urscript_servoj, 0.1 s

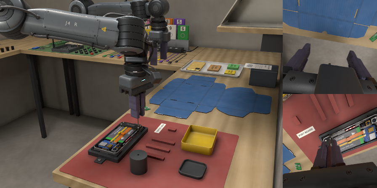R joints 23 13 -36 73 -77 -66 -57, 422 -115 76, 0 0 -100, -27 -96 0, 12. L joints -17 -1 2 114 1 -97 -3, 330 260 140, 0 0 -100, 0 -100 0, 94. Torso joints 708. Base. Camera 765 -754 426, -42 83 -37, 89 45 -2
servoj([0.3963, 0.2345, -0.6339, 1.2706, -1.3481, -1.1487, -0.9919]) # right
rq_move(223) # right
servoj([-0.3043, -0.0123, 0.0422, 1.9977, 0.0114, -1.6937, -0.0554]) # left
rq_move(0) # left
set_torso([0.708])
set_base([0.000, 0.000, 0.0000])

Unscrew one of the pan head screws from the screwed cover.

servoj([0.3227, 0.1699, -0.4868, 1.2763, -1.3150, -1.2680, -0.6993]) # right
rq_move(255) # right
servoj([-0.3044, -0.0124, 0.0423, 1.9985, 0.0113, -1.6944, -0.0555]) # left
